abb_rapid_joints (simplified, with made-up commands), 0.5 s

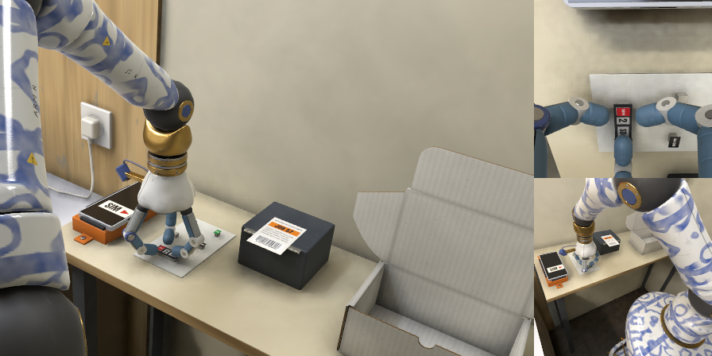R joints -59 42 -46 105 36 50 25, 478 177 13, 0 -3 -100, 87 -50 2, 28, tips 0 -22 133, 19 11 132, -18 11 132. Torso joints 514. Base. Camera -156 -310 558, 80 40 -44, 50 -86 12
MoveAbsJ [-58.6,41.8,-46.5,105.0,36.2,50.1,25.1], v10, fine, tool0;
g_MoveTo 27.6;
Set_thumb [0.0,-22.4,132.5];
Set_index [18.7,10.7,132.0];
Set_middle [-18.4,10.9,132.1];
Set_torso [513.7];
Set_base [0.0,0.0,0.0];

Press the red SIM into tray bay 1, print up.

MoveAbsJ [-61.7,43.5,-47.4,102.2,34.3,52.0,29.7], v40, fine, tool0;
g_MoveTo 31.2;
Set_thumb [0.0,-24.2,132.5];
Set_index [20.7,11.7,133.0];
Set_middle [-20.2,12.1,132.1];
Set_base [-0.1,0.0,0.0];
